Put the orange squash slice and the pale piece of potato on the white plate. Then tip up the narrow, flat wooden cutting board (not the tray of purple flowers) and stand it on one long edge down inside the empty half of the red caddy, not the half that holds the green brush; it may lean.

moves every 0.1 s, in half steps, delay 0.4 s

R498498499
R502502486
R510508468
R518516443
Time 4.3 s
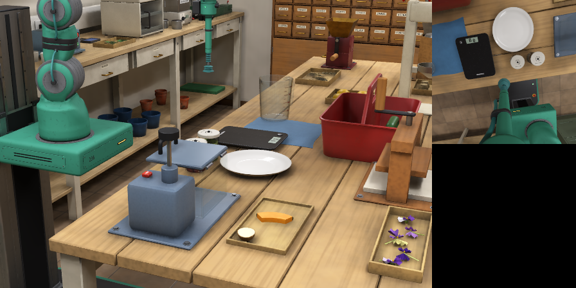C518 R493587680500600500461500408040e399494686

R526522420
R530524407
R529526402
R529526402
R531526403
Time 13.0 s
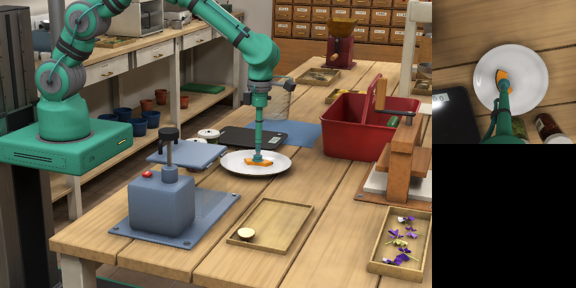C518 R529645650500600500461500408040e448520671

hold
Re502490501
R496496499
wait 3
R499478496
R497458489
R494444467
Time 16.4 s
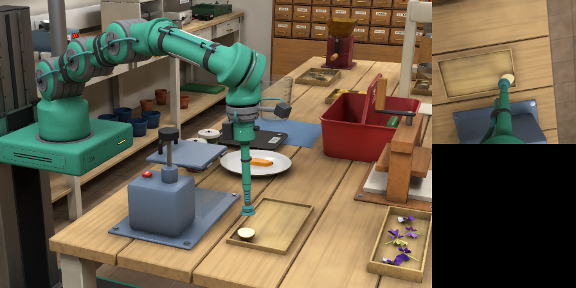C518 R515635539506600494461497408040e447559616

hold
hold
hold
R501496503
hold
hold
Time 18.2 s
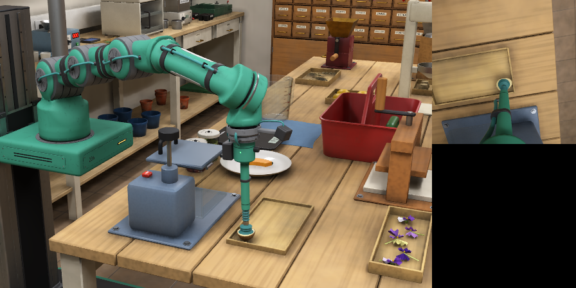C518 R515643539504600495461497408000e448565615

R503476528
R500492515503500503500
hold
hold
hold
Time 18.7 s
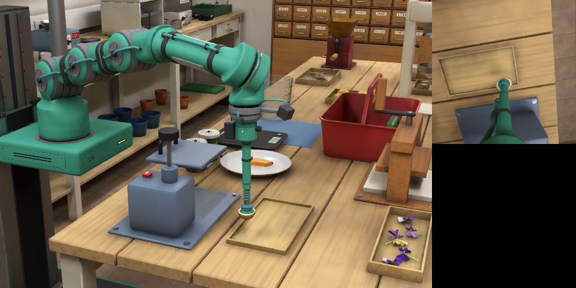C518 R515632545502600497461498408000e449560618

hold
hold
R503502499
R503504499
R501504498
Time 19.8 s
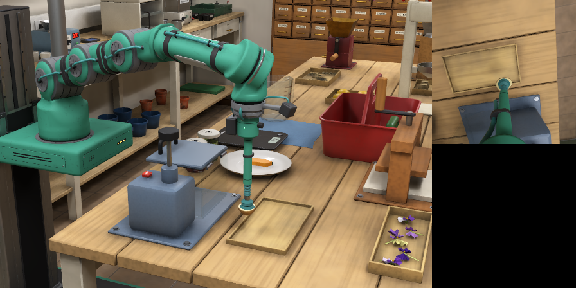C518 R515632546501600498461499408000e449561617

R509498591
R510496600
R511496604
R512496607
R513498605504500501500
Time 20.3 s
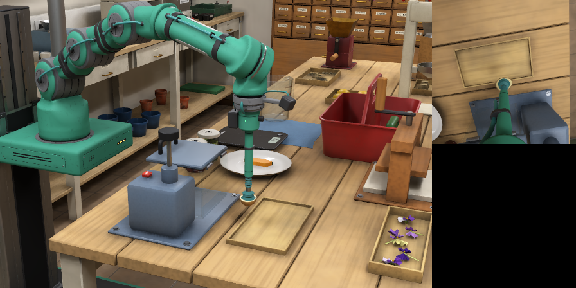C518 R517632560501600498461499408000e447544627

R513498605
R511498604
R511496604
R511496604
R513498605
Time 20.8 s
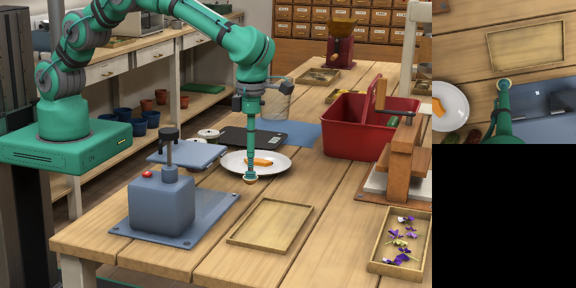C518 R520631588501600498461499408000e444527644

R513500605504500501500
R511502602
R509522585
R506552559
R505562531
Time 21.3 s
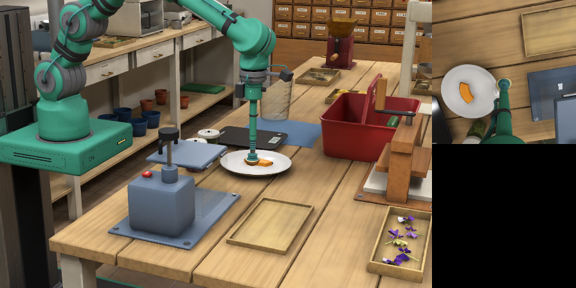C518 R523631621501600499461499408000e442518661

R503548511502500501530
R501528503
hold
hold
hold
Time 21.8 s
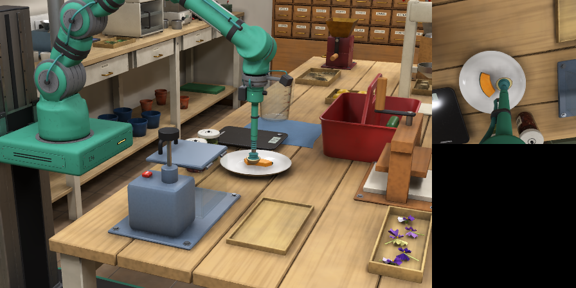C518 R525640638500600500461500408000e444519666

R498498499
hold
hold
hold
hold
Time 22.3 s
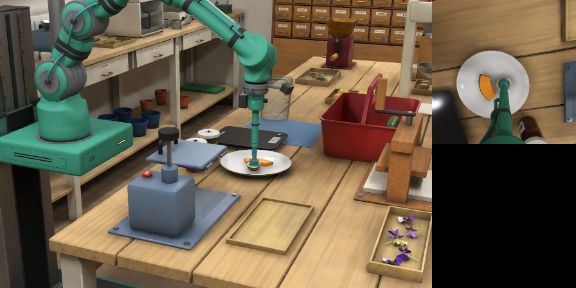C518 R525644638500600500461500408040e446520666

R498496499
R496496501
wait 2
R499494497
R500476494
R502456486
R510444461499500497500
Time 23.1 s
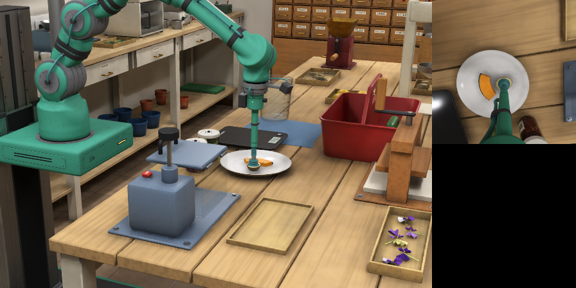C518 R525643638500600500461500408040e445520666

R516448436
R520472412497500497500
R526494399
R527502395497500497500
R526504393496500494500
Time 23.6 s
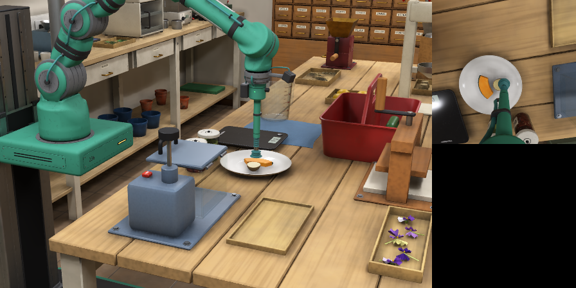C518 R527633630501600500461500408040e444519663

R525502395496500494500
R527502395496500494500
R527504395496500494500
R525504397496500494500
R522506412495500496500
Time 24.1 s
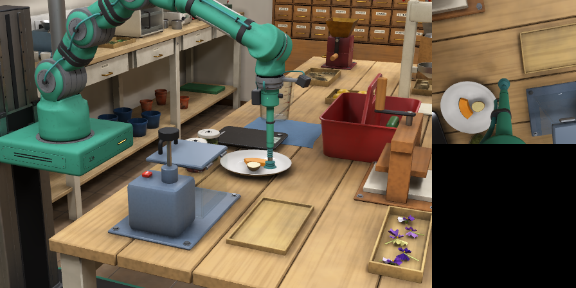C518 R534633604504600498461499408040e449527652

R519508428495502496500
R516510436
R514516444
R513524454
R507514473
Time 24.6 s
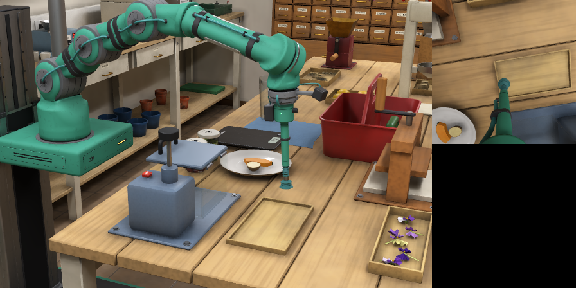C518 R541635577507600495461498408040e457545637

R501502492499500497500
hold
hold
hold
hold
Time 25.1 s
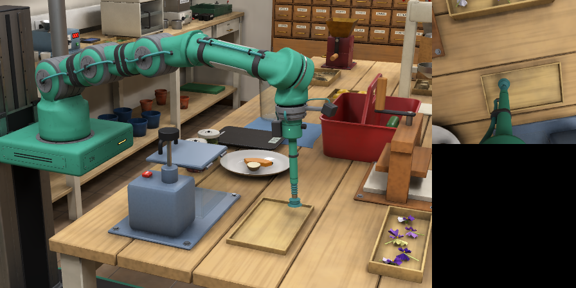C518 R544639565508599494460498408040e461564629

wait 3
R502516501
R504534499501500503460
R504540501
R502530501
R500510500
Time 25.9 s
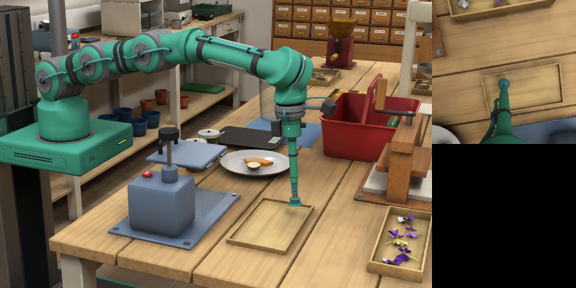C518 R544639566508599494460498408040e461564629

R498500499
R497484501
R501466503499500497500
R505444512499500496500
R507434523500500494500
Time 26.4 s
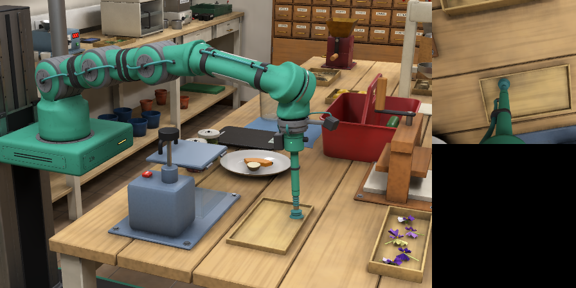C518 R545647566507600494460498408000e463571628

R509444526500498494500
R508460521499498496500
R505482512501500498500
hold
hold
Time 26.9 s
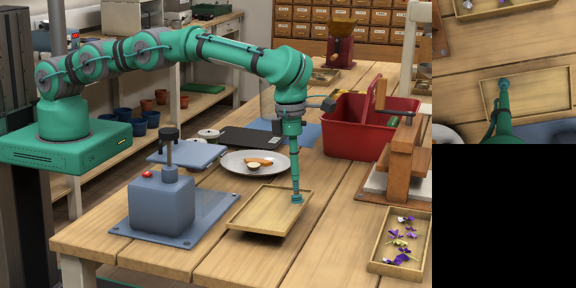C518 R546635570511599494460499408000e460557632

hold
hold
R503500497
hold
hold
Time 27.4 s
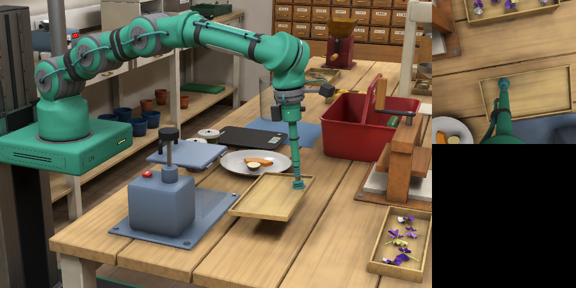C518 R546632572513599495461500408000e459554633

R503500499
hold
hold
R510488516497500497500
R518478535496500492500
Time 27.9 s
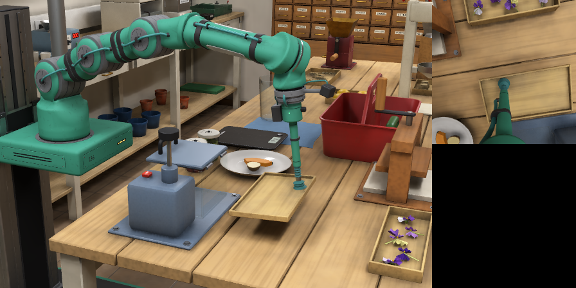C518 R547632572513599494461500408000e459555632

R525466552494500487500
R529466560494500486500
R534458570494500486500
R538456577493500483500
R543452583492500480500
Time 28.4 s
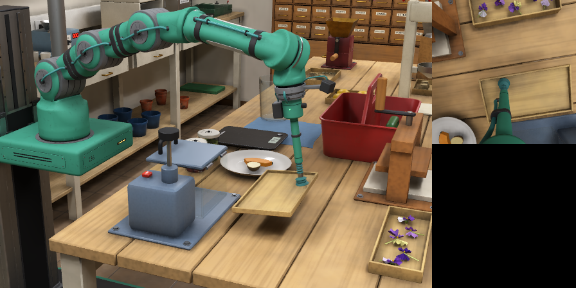C518 R549629577517598492461500408000e457545638

R543450583492500480500
R543452583492500480500
R543452583493500481500
R543452583493500481500
R543454581492500480500
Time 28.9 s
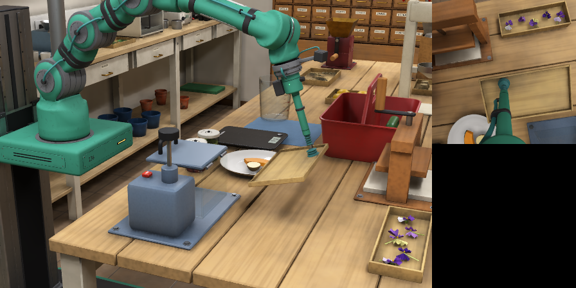C518 R558618595532594486461500408000e451530651

R543456583492500480500
R544458586492498480500
R544462586492498480500
R546466586493500481500
R545470588493500481500
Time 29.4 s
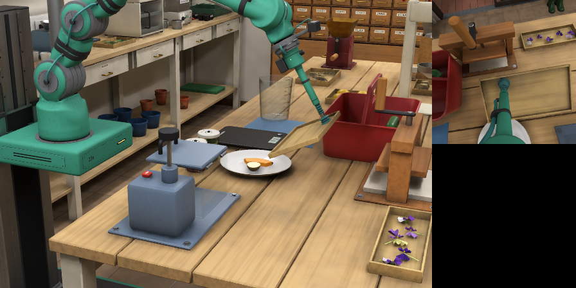C518 R571604621550583478460500408000e444517668

R547472591492500480500
R547478591492500480500
R548482591493500481500
R548486591493500483500
R547488591493500483500e518520542
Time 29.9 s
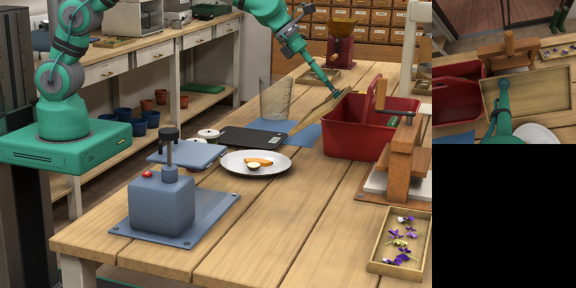C518 R582595643563572473460500408000e442515678

R547492591493500483500e522522543
R548492591493500481500
R548494591493500481500
R548494591493500483500
R548496591493500483500
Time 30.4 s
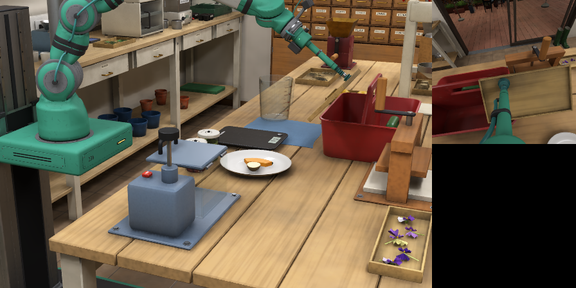C518 R596590672575557467460500408000e447521692

R547500591494500486500
R539504580495500490500
R529508560497500495500
R517508533
R507502511
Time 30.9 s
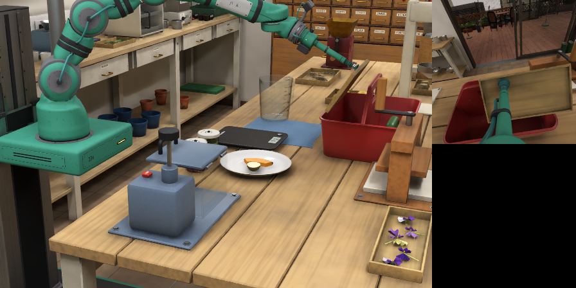C518 R607589695582544464459500409000e454531702

hold
hold
R501500496
hold
hold
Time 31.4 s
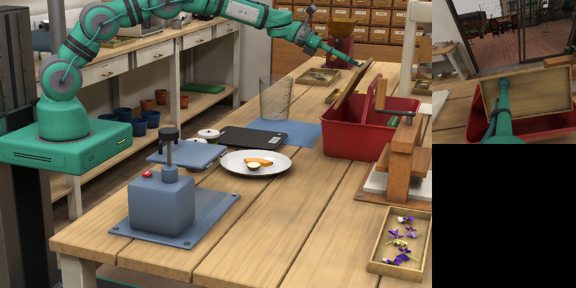C518 R614590710584539462459500409000e460540710

R502498494
hold
hold
hold
R503520499499500497500
R503542497497500495500
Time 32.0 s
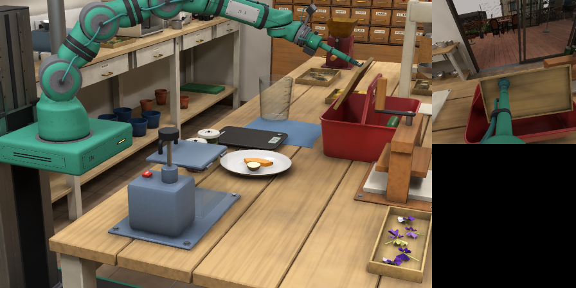C518 R614590709584539463459500409000e460540710

R505566497496500494500
R506578496496500492500
R506588496496500492500
R508586496496500492500
R513570494
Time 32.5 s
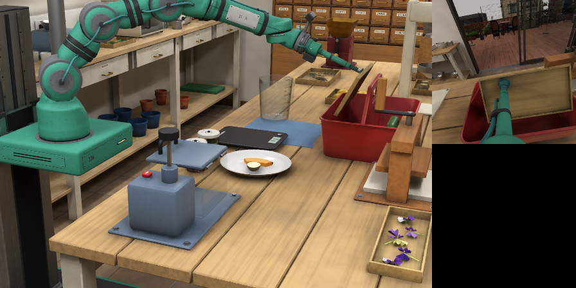C518 R614596709585537462459500409000e461543710

R516554490
R513536492501500498500
R508526494501500498530
R503514497
hold
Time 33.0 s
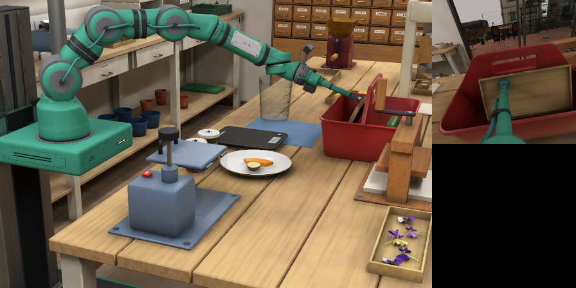C518 R617618708587531461459499409000e465557712

hold
hold
hold
hold
hold
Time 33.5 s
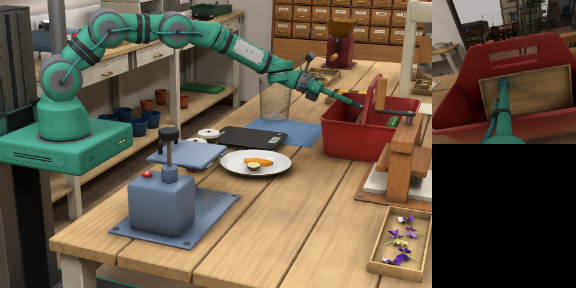C518 R618623708587531461459500409040e467562712

hold
hold
R496496499
R496496501
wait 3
R484488503
R468476509
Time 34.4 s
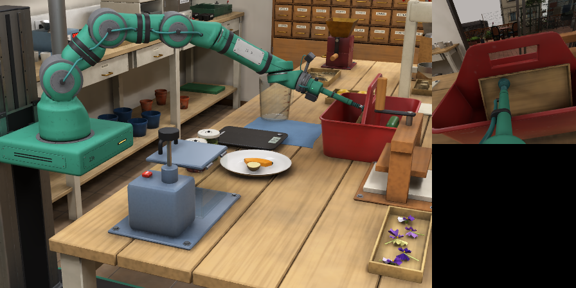C518 R618623708587531461459500409040e467562712

R452456506
R443442501
R439430495
R437428492
R438430491
R442434492
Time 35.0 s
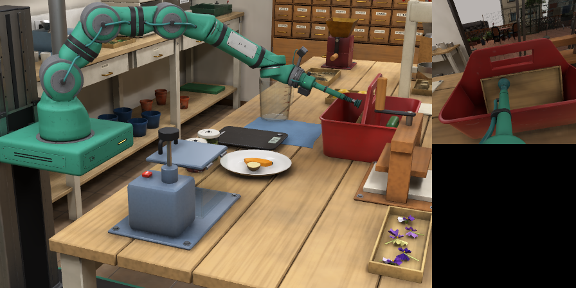C518 R609615709587530461459500409040e459551711

R454448492
R468462494
R484480497
Re500484500
R501498498
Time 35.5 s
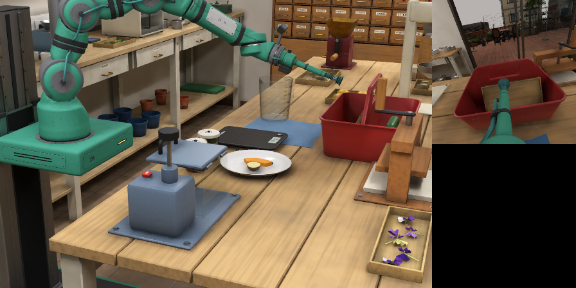C518 R594598707587530461459500409040e445534708

R499496497500500500500
hold
hold
hold
hold
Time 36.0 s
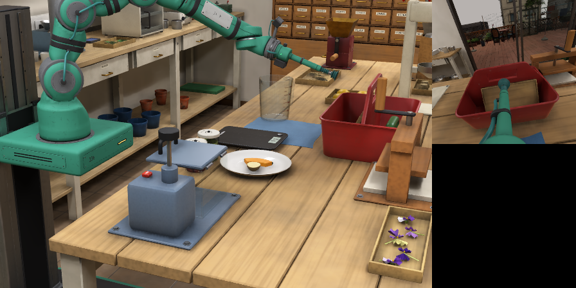C518 R592596707587531461459500409040e443532707

hold
hold
hold
hold
hold
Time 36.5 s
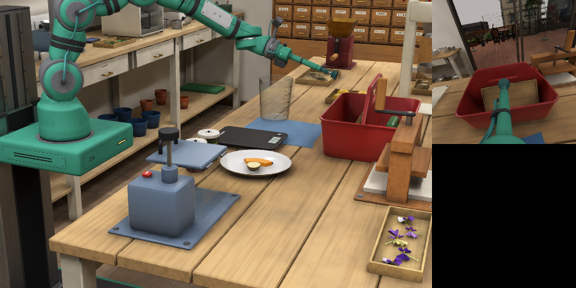C518 R592596707587531461459500409040e443531707

hold
hold
hold
